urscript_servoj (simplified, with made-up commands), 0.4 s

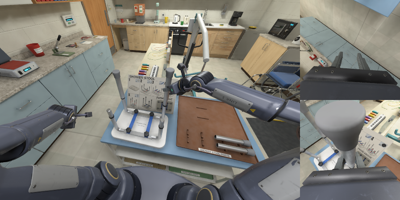R joints 22 28 61 97 138 -35 3, 533 -1 348, 52 56 -64, 73 -68 0, 30. L joints 51 -15 10 128 128 -20 -73, 309 502 240, 40 50 -77, -82 -17 -54, 45. Torso joints 512. Base. Camera 52 15 728, 69 12 -71, 18 -98 0
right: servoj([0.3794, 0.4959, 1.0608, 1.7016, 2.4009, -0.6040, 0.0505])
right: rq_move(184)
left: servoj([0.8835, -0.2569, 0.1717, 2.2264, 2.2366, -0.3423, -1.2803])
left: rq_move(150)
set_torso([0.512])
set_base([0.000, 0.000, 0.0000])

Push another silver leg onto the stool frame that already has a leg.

right: servoj([0.3709, 0.5170, 1.0020, 1.7668, 2.3423, -0.5145, 0.0900])
right: rq_move(255)
set_base([0.000, 0.000, -0.0001])
